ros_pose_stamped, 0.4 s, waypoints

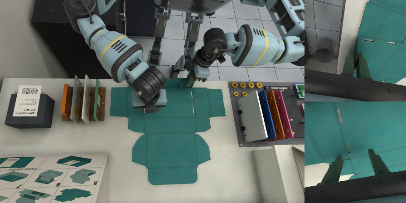R 609 -142 44, 6 8 -99, -16 99 7, 57. L 474 11 40, 27 -14 -95, 96 13 26, 7. Base. Camera 815 -179 724, -33 7 -94, -9 99 10
right_pose: {position: {x: 0.6094, y: -0.1416, z: 0.0441}, orientation: {x: -0.078, y: 0.996, z: 0.038, w: 0.033}}
right_gripper: {position: 0.0573}
left_pose: {position: {x: 0.4739, y: 0.0110, z: 0.0400}, orientation: {x: 0.659, y: 0.735, z: 0.040, w: 0.151}}
left_gripper: {position: 0.0073}
base: {forward: 0.0000, left: 0.0000, turn_left: 0.000}

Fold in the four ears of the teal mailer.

right_pose: {position: {x: 0.6442, y: -0.2152, z: 0.0537}, orientation: {x: -0.086, y: 0.987, z: 0.123, w: 0.060}}
right_gripper: {position: 0.0000}
left_pose: {position: {x: 0.4739, y: 0.0116, z: 0.0403}, orientation: {x: 0.658, y: 0.735, z: 0.033, w: 0.159}}
left_gripper: {position: 0.0049}
base: {forward: 0.0002, left: -0.0001, turn_left: 0.000}
